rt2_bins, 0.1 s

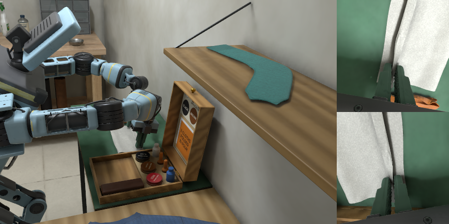R 576 -83 18, -25 -5 -97, 97 2 -25, 7. L 580 104 21, -24 -14 -96, -97 -1 24, 7. Base. Camera 230 -1276 799, 33 83 -44, 94 -34 6

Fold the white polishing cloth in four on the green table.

0 130 128 128 128 124 127 218 130 128 128 128 124 129 217 128 128 128
